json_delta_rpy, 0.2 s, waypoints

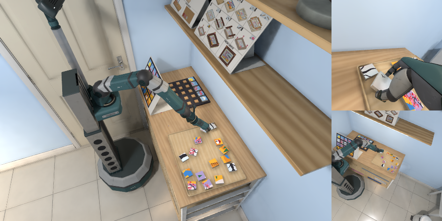R 658 -360 43, 30 18 -94, 52 -85 0, 30, tips 15 15 125, 16 76 125, 6 44 67. Base. Camera 162 -1058 1227, 19 62 -76, 93 -36 -6

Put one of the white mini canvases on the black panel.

{"arm": {"position": {"x": 2.8, "y": 19.0, "z": 19.9}, "rotation": {"roll": 0.1, "pitch": 0.5, "yaw": 2.0}, "grip": 0.15, "thumb": {"thumb_x": 0.5, "thumb_y": 5.9, "thumb_z": -0.4}, "index": {"index_x": 0.5, "index_y": -5.5, "index_z": -0.7}, "middle": {"middle_x": 0.0, "middle_y": 0.0, "middle_z": -0.1}}, "base": {"forward": 0.1, "left": 0.0, "turn_left": 0.0}}
